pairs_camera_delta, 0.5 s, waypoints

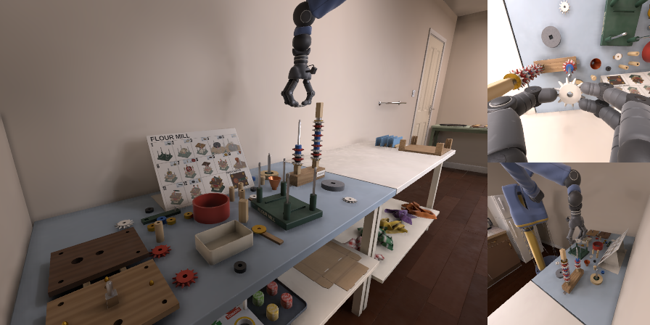R 250 -257 1003, 1 97 25, -88 13 -46, 36, tips 0 -30 159, 15 28 160, -15 28 160. Base. Camera 376, -1 -97 -25

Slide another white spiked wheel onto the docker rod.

position x=+8 y=+71 z=+7 rotation rx=+0.4 ry=+0.0 rz=+0.2 grip=-16 thumb thumb_x=+0 thumb_y=+3 thumb_z=-1 index index_x=+0 index_y=-2 index_z=+0 middle middle_x=+0 middle_y=-2 middle_z=+0 | base forward=+0 left=+0 turn_left=+0.0
